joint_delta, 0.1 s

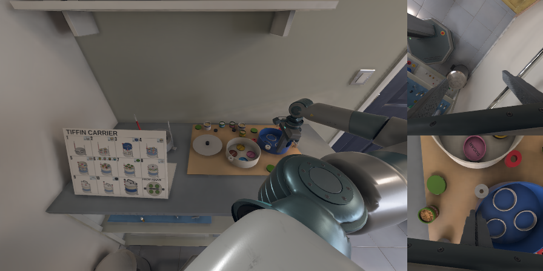R joints 94 123 -103 112 -96 81 -50, 183 -710 912, 0 0 -100, 63 -78 0, 2. L joints 61 127 -40 129 120 -99 12, 197 553 1194, 0 0 -100, 0 100 0, 128. Torso joints 730. Base. Head -45 41. Camera 110 -60 1464, 53 -53 -66, -70 -71 0

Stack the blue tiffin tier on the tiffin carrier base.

R499501506501503505501498 B500500500
